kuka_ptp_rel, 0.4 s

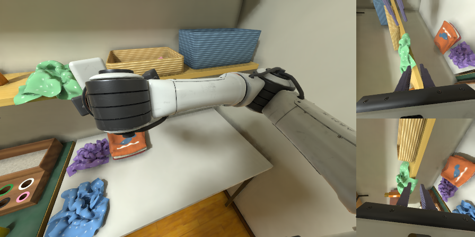R joints 94 8 -78 115 -149 80 166, 490 152 1213, 79 50 -34, -29 -18 -94, 30. L joints 104 109 -84 123 -66 40 -108, 468 378 1216, 84 -42 -34, -30 15 -94, 30. Torso joints 399. Base. Head -12 40. Camera 153 -17 1378, 75 -16 -64, -21 -98 0

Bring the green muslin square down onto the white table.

R: PTP_REL {A1 -0.61, A2 0.17, A3 -0.48, A4 -1.58, A5 -0.91, A6 -2.24, A7 -1.17}
R: GRIP(46.0)
L: PTP_REL {A1 -0.01, A2 -0.56, A3 -1.40, A4 -0.86, A5 1.05, A6 -1.29, A7 -2.15}
